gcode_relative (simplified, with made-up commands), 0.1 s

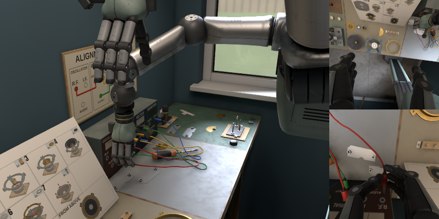R 567 16 102, -1 0 -100, -7 100 0, 7, tips 0 -11 144, 23 8 145, 0 14 147, -23 12 146. L 403 274 494, 0 0 -100, 0 -100 0, 126, tips 0 76 145, 23 -74 147, 0 -74 147, -23 -74 147. Base. Camera 139 767 622, 34 -87 -37, -93 -36 0

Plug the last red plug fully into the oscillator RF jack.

T1 G91 G1 X1.5 Y-0.2 Z-0.3 A0.0 B0.0 C0.0 S0.0
T2 G91 G1 X0.0 Y-0.4 Z0.1
